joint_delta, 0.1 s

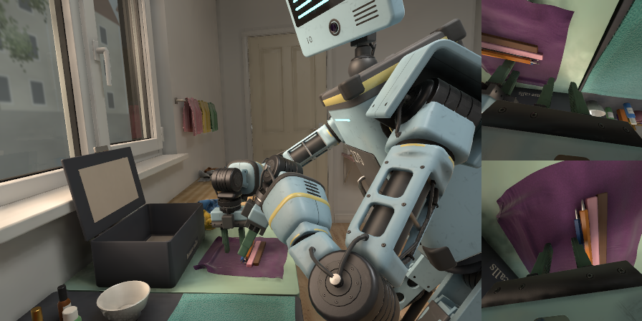R joints 81 10 -70 86 57 -99 -16, 471 -10 15, -5 1 -100, -99 11 5, 37. L joints 59 32 -55 134 25 -105 60, 421 129 81, 46 -5 -89, 12 99 1, 29. Torso joints 409. Base. Camera 332 792 389, 13 -98 -14, -99 -13 -5

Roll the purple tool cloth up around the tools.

R497502499504499500503501
